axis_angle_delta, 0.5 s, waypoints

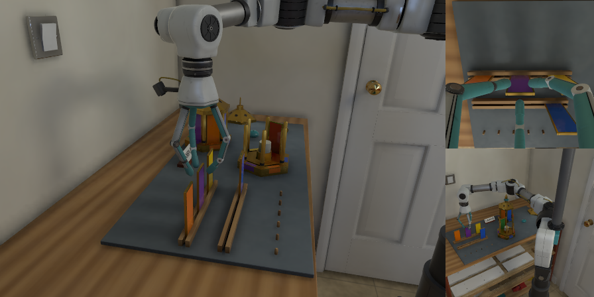R 661 -279 123, 0 0 -100, -93 -36 0, 34, tips 0 -23 199, 20 11 199, -20 12 199. Base. Camera 915 326 441, -42 -82 -38, -89 45 2

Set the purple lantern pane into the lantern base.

position: 0.0 -0.1 -4.5; rotation: 0.25 -0.97 -0.02 0.3; gripper: 3.3; index: 0.0 0.0 0.0; middle: 0.0 0.0 0.0
base: 0.0 0.0 0.0
